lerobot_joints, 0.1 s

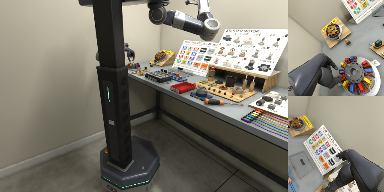R joints 73 77 -49 103 70 -98 17, 462 -372 1237, 0 0 -100, 100 0 0, 96, tips 15 -12 123, 21 106 124, 4 106 125, -13 107 122, -28 104 102. L joints 58 21 -45 92 38 -72 -34, 508 284 940, 6 -3 -100, -92 38 -7, 10, tips 14 -29 124, 15 -65 125, 7 -43 71, -10 -41 63, -22 -40 56. Torso joints 701. Base. Camera -862 -655 1267, 79 46 -40, 50 -87 -1
{"right_j1.pos": 72.6, "right_j2.pos": 77.0, "right_j3.pos": -48.7, "right_j4.pos": 102.9, "right_j5.pos": 70.4, "right_j6.pos": -97.6, "right_j7.pos": 16.9, "right_grip.pos": 100, "right_thumb_x.pos": 15.0, "right_thumb_y.pos": -12.0, "right_thumb_z.pos": 123.1, "right_index_x.pos": 21.1, "right_index_y.pos": 105.6, "right_index_z.pos": 124.2, "right_middle_x.pos": 4.0, "right_middle_y.pos": 106.3, "right_middle_z.pos": 125.3, "right_ring_x.pos": -12.5, "right_ring_y.pos": 106.7, "right_ring_z.pos": 121.6, "right_little_x.pos": -28.1, "right_little_y.pos": 104.4, "right_little_z.pos": 102.2, "left_j1.pos": 58.4, "left_j2.pos": 20.9, "left_j3.pos": -44.7, "left_j4.pos": 92.0, "left_j5.pos": 37.7, "left_j6.pos": -72.2, "left_j7.pos": -34.0, "left_grip.pos": 10, "left_thumb_x.pos": 14.5, "left_thumb_y.pos": -29.3, "left_thumb_z.pos": 124.5, "left_index_x.pos": 15.0, "left_index_y.pos": -65.0, "left_index_z.pos": 125.2, "left_middle_x.pos": 6.8, "left_middle_y.pos": -43.2, "left_middle_z.pos": 70.9, "left_ring_x.pos": -9.7, "left_ring_y.pos": -41.2, "left_ring_z.pos": 62.6, "left_little_x.pos": -21.6, "left_little_y.pos": -39.9, "left_little_z.pos": 56.1, "t1.pos": 700.5, "forward.pos": 0.0, "left.pos": 0.0, "turn_left.pos": 0.0}

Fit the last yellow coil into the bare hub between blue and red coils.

{"right_j1.pos": 72.6, "right_j2.pos": 77.0, "right_j3.pos": -48.8, "right_j4.pos": 102.8, "right_j5.pos": 70.3, "right_j6.pos": -97.6, "right_j7.pos": 16.9, "right_grip.pos": 100, "right_thumb_x.pos": 14.9, "right_thumb_y.pos": -12.0, "right_thumb_z.pos": 123.1, "right_index_x.pos": 21.1, "right_index_y.pos": 105.6, "right_index_z.pos": 124.2, "right_middle_x.pos": 3.9, "right_middle_y.pos": 106.3, "right_middle_z.pos": 125.3, "right_ring_x.pos": -12.6, "right_ring_y.pos": 106.7, "right_ring_z.pos": 121.6, "right_little_x.pos": -28.1, "right_little_y.pos": 104.3, "right_little_z.pos": 102.2, "left_j1.pos": 51.8, "left_j2.pos": 24.9, "left_j3.pos": -46.0, "left_j4.pos": 90.9, "left_j5.pos": 35.9, "left_j6.pos": -70.7, "left_j7.pos": -25.5, "left_grip.pos": 11, "left_thumb_x.pos": 14.6, "left_thumb_y.pos": -28.8, "left_thumb_z.pos": 124.4, "left_index_x.pos": 15.4, "left_index_y.pos": -65.4, "left_index_z.pos": 125.7, "left_middle_x.pos": 5.8, "left_middle_y.pos": -43.1, "left_middle_z.pos": 72.2, "left_ring_x.pos": -9.7, "left_ring_y.pos": -41.5, "left_ring_z.pos": 63.9, "left_little_x.pos": -21.6, "left_little_y.pos": -39.9, "left_little_z.pos": 58.1, "t1.pos": 700.6, "forward.pos": -0.1, "left.pos": 0.1, "turn_left.pos": 0.0}
